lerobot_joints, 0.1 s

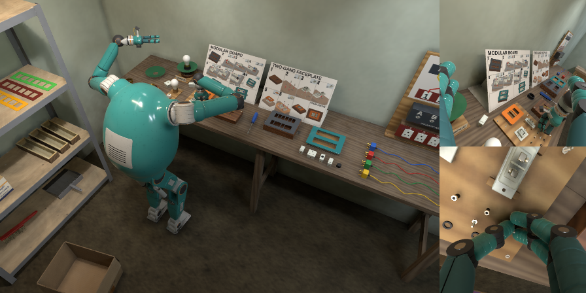R joints 83 46 -66 113 75 -96 137, 422 -98 849, 4 -7 -100, 56 -82 8, 0, tips 0 -7 145, 12 5 146, -12 7 146. L joints 30 62 26 116 108 -54 88, 501 281 1193, 64 -76 -7, -70 -62 35, 126, tips 0 75 145, 12 -74 147, -12 -74 147. Torso joints 446. Base. Camera -862 -991 2171, 58 35 -73, 51 -86 0
{"right_j1.pos": 82.7, "right_j2.pos": 46.3, "right_j3.pos": -65.8, "right_j4.pos": 112.6, "right_j5.pos": 74.5, "right_j6.pos": -95.8, "right_j7.pos": 137.3, "right_grip.pos": 0, "right_thumb_x.pos": 0.0, "right_thumb_y.pos": -6.7, "right_thumb_z.pos": 144.6, "right_index_x.pos": 11.5, "right_index_y.pos": 5.3, "right_index_z.pos": 145.6, "right_middle_x.pos": -11.5, "right_middle_y.pos": 6.6, "right_middle_z.pos": 146.5, "left_j1.pos": 29.8, "left_j2.pos": 61.8, "left_j3.pos": 26.5, "left_j4.pos": 115.5, "left_j5.pos": 107.6, "left_j6.pos": -54.2, "left_j7.pos": 88.2, "left_grip.pos": 100, "left_thumb_x.pos": 0.0, "left_thumb_y.pos": 75.1, "left_thumb_z.pos": 145.4, "left_index_x.pos": 11.5, "left_index_y.pos": -74.1, "left_index_z.pos": 146.5, "left_middle_x.pos": -11.5, "left_middle_y.pos": -74.1, "left_middle_z.pos": 146.5, "t1.pos": 445.6, "forward.pos": 0.0, "left.pos": 0.0, "turn_left.pos": 0.0}

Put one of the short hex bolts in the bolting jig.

{"right_j1.pos": 83.5, "right_j2.pos": 46.5, "right_j3.pos": -65.1, "right_j4.pos": 112.8, "right_j5.pos": 75.5, "right_j6.pos": -96.6, "right_j7.pos": 137.5, "right_grip.pos": 0, "right_thumb_x.pos": 0.0, "right_thumb_y.pos": -5.5, "right_thumb_z.pos": 144.1, "right_index_x.pos": 11.5, "right_index_y.pos": 5.6, "right_index_z.pos": 145.9, "right_middle_x.pos": -11.5, "right_middle_y.pos": 5.4, "right_middle_z.pos": 146.1, "left_j1.pos": 29.8, "left_j2.pos": 61.8, "left_j3.pos": 26.5, "left_j4.pos": 115.5, "left_j5.pos": 107.6, "left_j6.pos": -54.2, "left_j7.pos": 88.2, "left_grip.pos": 100, "left_thumb_x.pos": 0.0, "left_thumb_y.pos": 75.2, "left_thumb_z.pos": 145.4, "left_index_x.pos": 11.5, "left_index_y.pos": -74.1, "left_index_z.pos": 146.5, "left_middle_x.pos": -11.5, "left_middle_y.pos": -74.1, "left_middle_z.pos": 146.5, "t1.pos": 445.7, "forward.pos": -0.2, "left.pos": -0.2, "turn_left.pos": 0.0}
